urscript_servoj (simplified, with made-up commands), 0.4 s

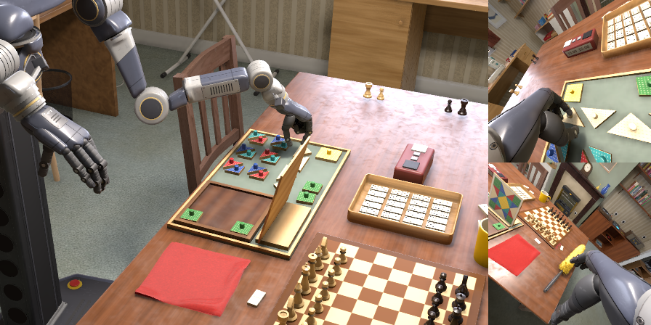R joints 97 67 -38 111 81 -108 -1, 325 -449 362, 0 0 -100, 100 0 0, 96, tips 15 -12 123, 21 106 124, 4 106 125, -13 107 122, -28 104 102. L joints -6 33 28 72 -20 -65 9, 602 335 61, -1 -1 -100, -87 -49 1, 13, tips 15 -28 124, 15 -67 126, 7 -44 74, -10 -40 66, -21 -39 59. Torso joints 586. Base. Camera 873 -1413 1024, -20 84 -51, 97 25 2
right: servoj([1.6846, 1.1668, -0.6698, 1.9418, 1.4109, -1.8764, -0.0204])
right: rq_move(0)
right: set_thumb([0.015, -0.012, 0.123])
right: set_index([0.021, 0.106, 0.124])
right: set_middle([0.004, 0.106, 0.125])
right: set_ring([-0.013, 0.107, 0.122])
right: set_little([-0.028, 0.104, 0.102])
left: servoj([-0.1070, 0.5715, 0.4953, 1.2510, -0.3514, -1.1269, 0.1501])
left: rq_move(222)
left: set_thumb([0.015, -0.028, 0.124])
left: set_index([0.015, -0.067, 0.126])
left: set_middle([0.007, -0.044, 0.074])
left: set_ring([-0.010, -0.040, 0.066])
left: set_little([-0.021, -0.039, 0.059])
set_torso([0.586])
set_base([0.000, 0.000, 0.0000])

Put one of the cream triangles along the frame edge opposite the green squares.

right: servoj([1.6856, 1.1666, -0.6693, 1.9416, 1.4117, -1.8772, -0.0213])
left: servoj([-0.0245, 0.6341, 0.4996, 1.1281, -0.3462, -1.0523, 0.0987])
left: set_index([0.015, -0.066, 0.125])
left: set_middle([0.006, -0.044, 0.074])
left: set_ring([-0.010, -0.040, 0.065])
